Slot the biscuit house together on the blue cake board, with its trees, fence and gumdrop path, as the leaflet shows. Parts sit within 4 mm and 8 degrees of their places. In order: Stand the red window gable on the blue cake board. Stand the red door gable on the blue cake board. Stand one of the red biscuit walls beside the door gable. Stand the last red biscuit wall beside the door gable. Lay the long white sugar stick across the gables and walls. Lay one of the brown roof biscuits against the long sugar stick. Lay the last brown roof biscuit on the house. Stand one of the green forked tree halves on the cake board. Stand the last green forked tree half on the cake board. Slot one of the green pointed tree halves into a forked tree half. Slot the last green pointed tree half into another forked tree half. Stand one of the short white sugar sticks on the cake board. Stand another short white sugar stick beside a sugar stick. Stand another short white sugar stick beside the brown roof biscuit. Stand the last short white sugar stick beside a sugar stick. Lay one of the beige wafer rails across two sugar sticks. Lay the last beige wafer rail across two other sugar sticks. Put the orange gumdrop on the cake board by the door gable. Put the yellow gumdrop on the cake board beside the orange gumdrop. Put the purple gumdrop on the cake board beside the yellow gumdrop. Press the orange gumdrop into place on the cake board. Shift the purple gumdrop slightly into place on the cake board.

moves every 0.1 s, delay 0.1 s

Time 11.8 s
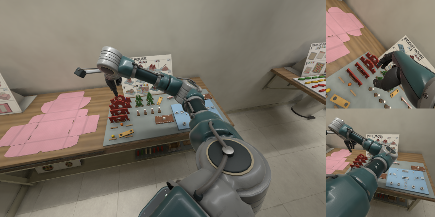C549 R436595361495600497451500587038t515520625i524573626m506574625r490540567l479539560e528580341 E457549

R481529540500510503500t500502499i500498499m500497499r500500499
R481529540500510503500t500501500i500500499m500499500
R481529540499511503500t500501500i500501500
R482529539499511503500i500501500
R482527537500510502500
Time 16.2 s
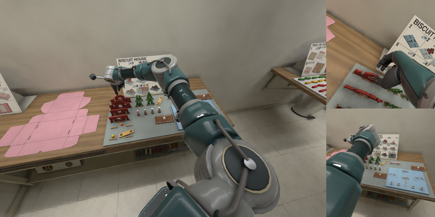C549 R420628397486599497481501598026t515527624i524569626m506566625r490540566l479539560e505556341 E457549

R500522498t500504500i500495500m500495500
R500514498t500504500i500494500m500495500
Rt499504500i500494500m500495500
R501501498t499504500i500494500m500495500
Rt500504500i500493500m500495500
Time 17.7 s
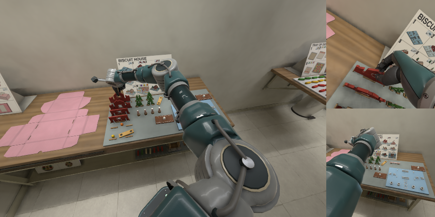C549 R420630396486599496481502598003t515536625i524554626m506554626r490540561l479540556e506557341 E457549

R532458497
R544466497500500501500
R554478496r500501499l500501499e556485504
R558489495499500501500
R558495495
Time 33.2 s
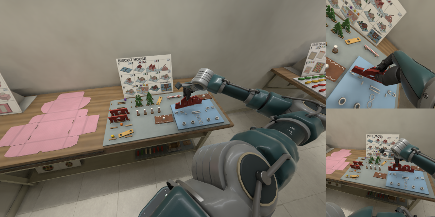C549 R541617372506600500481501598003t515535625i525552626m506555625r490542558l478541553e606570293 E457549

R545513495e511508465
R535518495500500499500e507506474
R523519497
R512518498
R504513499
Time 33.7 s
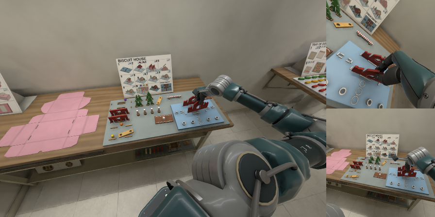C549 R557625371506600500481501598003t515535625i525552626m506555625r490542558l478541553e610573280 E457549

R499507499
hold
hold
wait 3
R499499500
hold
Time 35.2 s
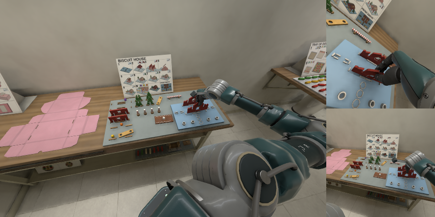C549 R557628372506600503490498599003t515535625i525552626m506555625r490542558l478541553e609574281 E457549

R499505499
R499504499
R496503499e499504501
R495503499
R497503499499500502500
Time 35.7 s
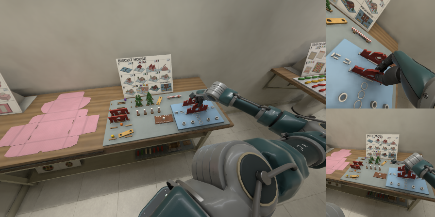C549 R556630372506600503490497600003t515535625i525552626m506555625r490542558l478541553e609574282 E457549

R501503499499500503500
R504504500499500505500
R504504500500500505500
hold
R500500499500500501500
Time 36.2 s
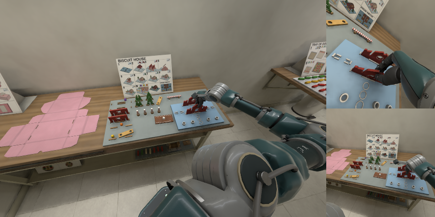C549 R557632372500600502491498600003t515535625i525552626m506555625r490542558l478541553e609576280 E457549

hold
hold
Rt503507498i498495498
R499498499t501503499i499498499m500499499
Rt500499500i500501500m500501500
Rt500499500i500501500m500502500
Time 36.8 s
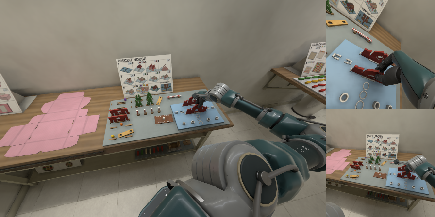C549 R557632372499600502491498600004t516535625i524553626m506555625r490542558l478541553e609576280 E457549

Rt500498500i500502500m500502500
Rt500498500i500502500m500503500
Rt500496500i500506500m500505500r500500501l500500501
Rt500494499i500512500m500508500r500500502l500500502
Rt500497499m500506500
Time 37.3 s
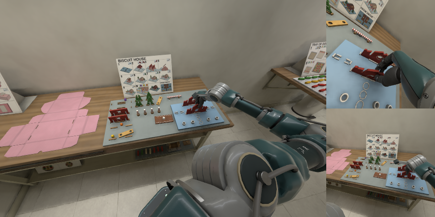C549 R557632372499600502491498600010t515532625i524556626m507559625r490542558l478541553e609575280 E457549

Ri499505499r500497504l501498503
Rr500497504l501498503
R499497499t500497500i500502499m500503500l501499503
R499490499t500495500i500505500m500505500r500500502
R499483499l500500502
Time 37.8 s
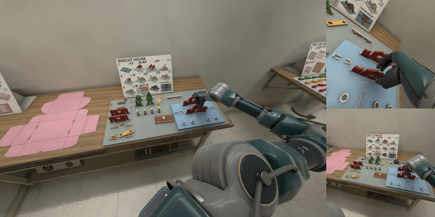C549 R557632372499600502491498600022t515528624i523565625m507565625r490539563l479539557e609575280 E457549

R499477499r500501501
R495475499r500501501e499500503
R483476498r500501501
R468482496500499500500r500501501
R454492495
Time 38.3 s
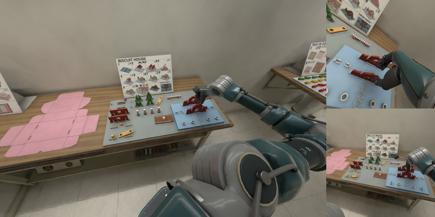C549 R555621372499600502491498600030t515524624i524569625m507569625r490540565l478539559e609574281 E457549

R446501494499499500500r500500501
R442506493499499500500e486490541
R442507493e482488544
R442506492500498500500
R442506492
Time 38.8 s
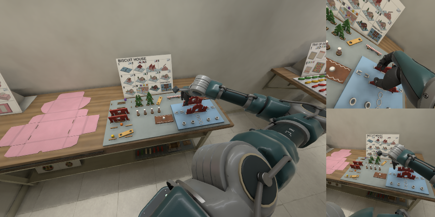C549 R527622368500600501489499599031t515524624i524569625m507569625r490540566l478539559e601567303 E457549

R442506492
R442506492500499500500
R442506492
R442506491499498500500e449482544
R442506491e447488538
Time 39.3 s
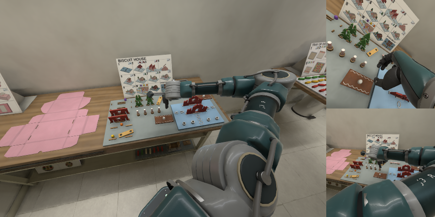C549 R502625364500600501487499599031t515524624i524569625m507569625r490540566l478539559e585556324 E457549

R442506491
R442505492500499500500
R443506491
R443506491500498500500
R443506491e440498513
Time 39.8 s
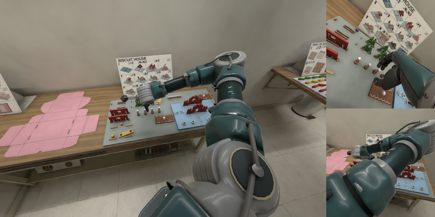C549 R471629360501600500485501599031t515524624i524569625m507569625r490540566l478539559e550551342 E457549

R443506491e440498509
R444505491500499501500
R445505491
R448506492500499500500
R454506493500499500500
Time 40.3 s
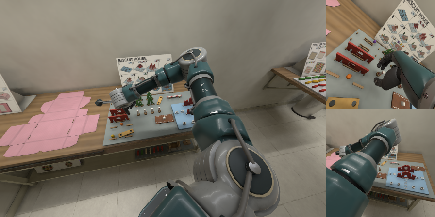C549 R445631356501600499483501599031t515524624i524569625m507569625r490540566l478539559e526551344 E457549

R463507494e465506495
R474508495e473504495
R485508496e483506497
R493505498e494506498
R498501499500499500500e499503500
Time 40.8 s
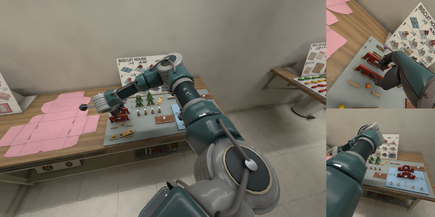C549 R429637354501600499482501598031t515524624i524569625m507569625r490540566l478539559e510555342 E457549

hold
hold
hold
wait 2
R501500498
hold
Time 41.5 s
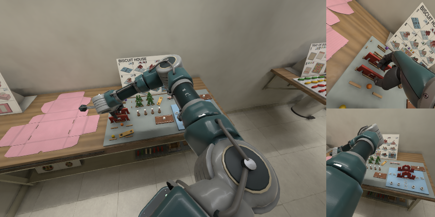C549 R428637354501600499481502598031t515524624i524569625m507569625r490540566l478539559e509556342 E457549

hold
R500499499
hold
Rt500501500i500498500m500498500
R500503499t500504500i500495500m500495500
R501508500501500501500m500495500
R501512499t500504500i500495500m500494500
R500512499t500504500i500495500m500494500
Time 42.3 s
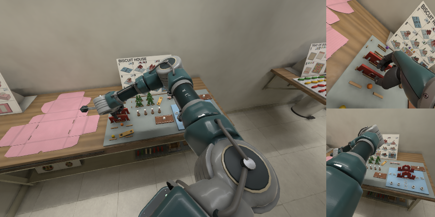C549 R429639354500600499481501598023t515527624i524565625m507565626r490540566l478539559e509557342 E457549

R500510498i500495500m500494500
R500506499t500504500i500495500m500494500
R500502499t500504500i500495500m500494500
Rt500504500i500495500m500494500
Rt500504500i500494500m500494500
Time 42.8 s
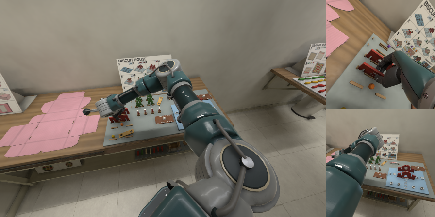C549 R428643354500600499481501598008t515533624i524557626m507555626r490540566l478539559e509560342 E457549

Rt500504500i500494499
Rt500502499i500499499m500498498
R500500499t500506498i499499499m499497498r500500498l501501499
Rt500507497r500500497l501501497
Rt500507498i499497499m499496498
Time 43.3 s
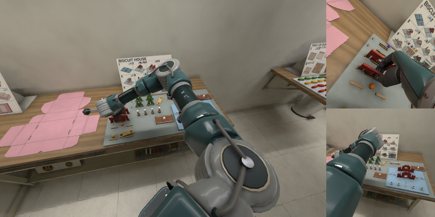C549 R428643354500600499481501598004t515534624i523554625m506553626r490540565l479539559e509560342 E457549

Rm500495498r500500497
R500496499r500500497l500500498
R500490498l500500498
R502481499500501500500r500500497l500500498e502489501
R506474500500503500500
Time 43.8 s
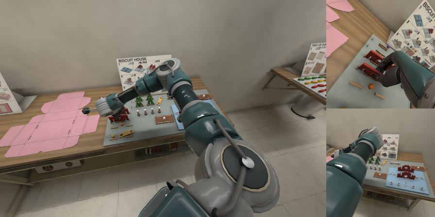C549 R428641354500600499481501598004t515535624i523553625m507553626r490540561l479540555e509559342 E457549

R516472502500505500500r500501498l500501499
R531476504500510500500
R546482507500514500500e535490505
R553486509500517499500r499501499l500501499e539492504
R555488510500518499500e539492502
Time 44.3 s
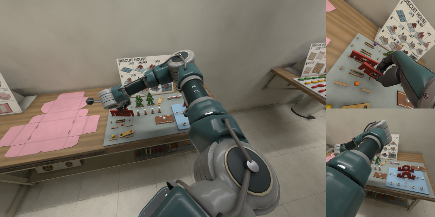C549 R445629358500600500500500600003t515535624i523553625m507553626r490541559l478541553e523551344 E457549

R555489510500518499500e539493500
R555489509500518500500
R556489509500518500500
R556489509500519499500
R556489510500518499500
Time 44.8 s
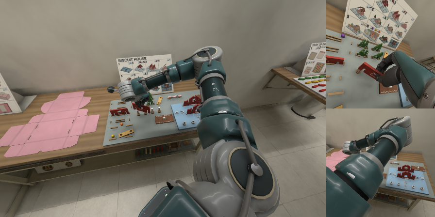C549 R473623363500600500531500595003t515535624i523553625m507553626r490542558l478541553e544549343 E457549

R555489510500518499500e541499490
R555489509500518500500i500498500
R555489509500518499500
R556489509500518499500
R556489509500518499500
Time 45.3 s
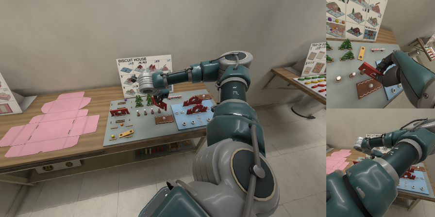C549 R497619368500600500556500583003t515535624i524554626m507553626r490542558l478541553e561551338 E457549

R555489509500518500500
R555489509500518500500
R555489510500518499500
R556489509500518499500
R556489509500518499500
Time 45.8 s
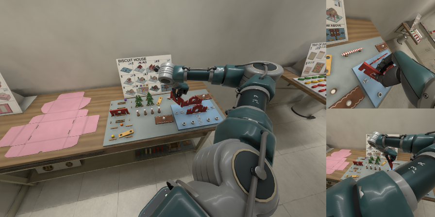C549 R525614374500600500579500561003t515535624i524554626m507553626r490542558l478541553e579554328 E457549

R556489509500518500500
R556490509500518499500
R555493509501518499500e517510481
R553499509501517499500e514511483
R547507507500516500500e511510486
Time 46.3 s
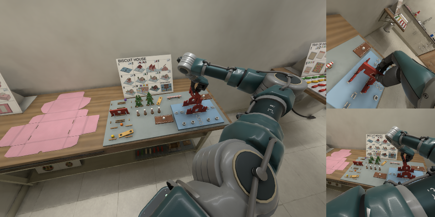C549 R553609380500600500594500534003t515535624i524554626m507553626r490542558l478541553e591557318 E457549

R536516505500512500500
R523522503501508499500
R512521501
R504515500
R500507499500500500500
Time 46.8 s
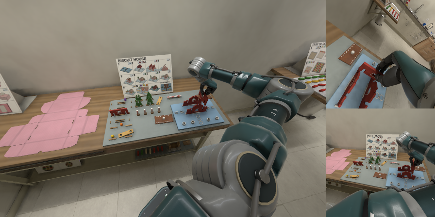C549 R566618383501600500598499519003t515535624i524554626m507553626r490542558l478541553e594560314 E457549

hold
hold
hold
R500501499502497498500
R501502500504494496500
R501504499503494496500
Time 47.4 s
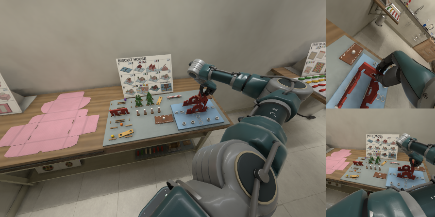C549 R566619383503600502597496523003t515535624i524554626m507553626r490542558l478541553e594560313 E457549

R500504498
R500507499
R500508499
R500511499
R500512498
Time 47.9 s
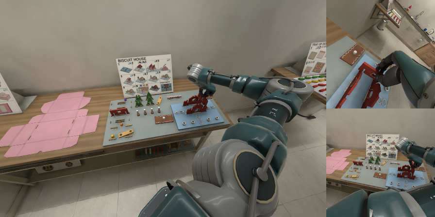C549 R567623383505600503597495525003t515535624i524554626m507553626r490542558l478541553e594560314 E457549

R500512498
R500510498
R500506499
hold
hold
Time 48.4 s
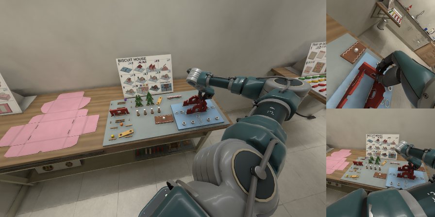C549 R567628383505600503597495525003t515535624i524554626m507553626r490542558l478541553e594560315 E457549

hold
R499500498
R499501498
R499503498
R499504499
R500505499
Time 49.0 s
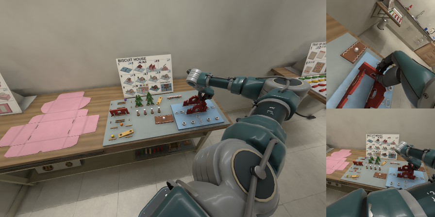C549 R566629383505600503597495525003t515535624i524554626m507553626r490542558l478541553e594560315 E457549

R500505499
R500505498
R499505498
R500506499
R500506499
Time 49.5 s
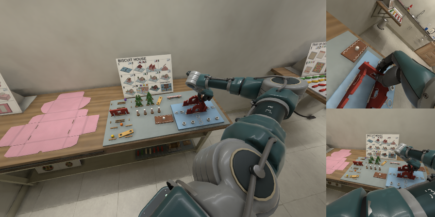C549 R566633383505600503597495525003t515535624i524554626m507552626r490542558l478541553e593559316 E457549

R500505499
R500505498
R500505498
R500505498
R500505499
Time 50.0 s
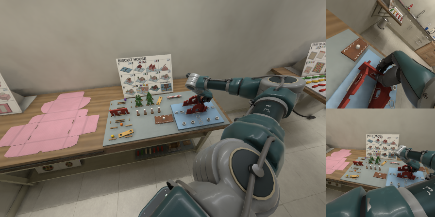C549 R566635383505600503597495525003t515535624i524554626m507552626r490542558l478541553e592559316 E457549

R500505499
R500505499
R500505499
R500504498
R500502498
